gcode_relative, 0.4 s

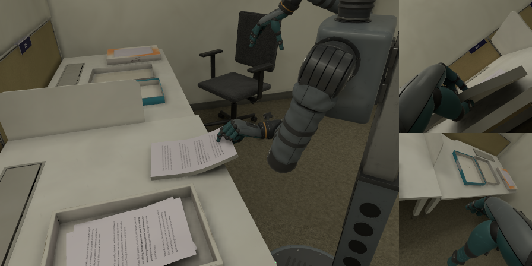R 358 -282 1078, 0 0 -100, 100 0 0, 96, tips 15 -12 123, 21 106 124, 4 106 125, -13 107 122, -28 104 102. L 385 20 809, 61 45 -65, -53 -38 -76, 5, tips 15 -32 123, 16 -60 124, 6 -44 69, -10 -41 60, -21 -40 55. Camera -34 809 1369, 47 -72 -51, -85 -53 -3

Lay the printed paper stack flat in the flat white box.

T1 G91 G1 X0.2 Y0.3 Z0.0
T2 G91 G1 X16.5 Y13.6 Z55.5 A1.2 B-1.8 C-0.2 S0.0
T2 M100 (middle) 0.0 -0.5 -1.1
T2 M100 (ring) 0.0 -1.1 -1.4
T2 M100 (little) -1.0 -0.8 -2.5
